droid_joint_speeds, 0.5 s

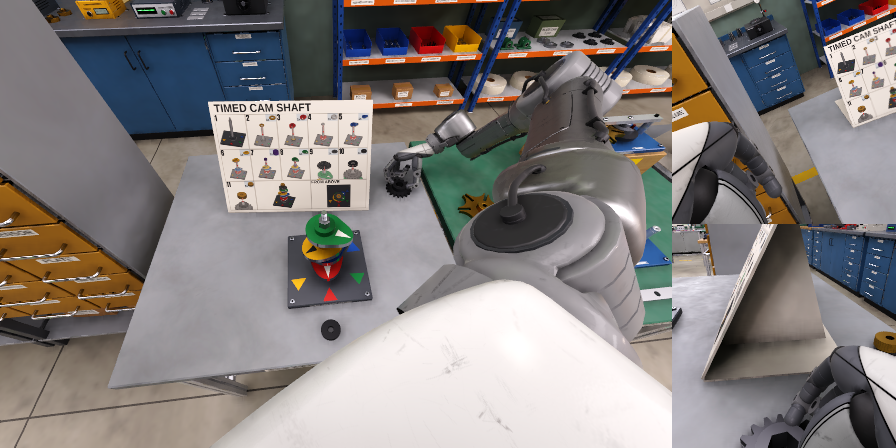R joints 49 83 -112 62 12 65 88, 465 -570 14, -29 48 -83, 86 52 0, 22, tips 15 23 122, 17 77 123, 7 47 75, -11 44 66. L joints 22 121 -9 133 127 -42 12, 460 332 368, -11 -20 -97, -89 46 0, 34, tips 14 -16 125, 16 -86 126, 7 -47 80, -11 -44 71. Torso joints 722. Base. Head -37 53. Camera 113 -46 613, 48 -36 -80, -61 -79 0

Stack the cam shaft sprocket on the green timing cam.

[0.22, 0.32, 0.01, 0.36, -0.37, 0.06, 0.10, 0.92, 0.000, 0.000, 0.000, 0.000, 0.000, 0.000, 0.000, 0.000, -0.010, 0.000, 0.003, -0.009, 0.00, 0.00, -0.01, 0.00, 0.00, 0.00, 0.00, 0.68, 0.000, 0.000, 0.000, 0.000, 0.000, 0.000, 0.000, 0.000, 0.000, 0.000, 0.000, 0.000, 0.000, 0.000, 0.000, 0.000, 0.00, 0.00]
